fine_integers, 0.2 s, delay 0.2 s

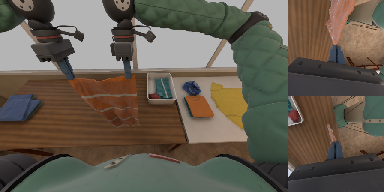R 436 66 542, -25 -1 -97, -97 -3 25, 3. L 431 294 542, -24 -1 -97, -97 -3 24, 3. Base. Head 0 52. Camera 138 5 795, 61 0 -79, 0 -100 0
43628,6588,54185,21178,-20540,-2542,252,43132,29444,54161,21218,-20577,-2486,255,0,0,0,3,9085

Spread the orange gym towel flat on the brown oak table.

43618,6599,54199,21156,-20544,-2556,79,43117,29459,54168,21199,-20580,-2497,32,2,2,3,18,9067
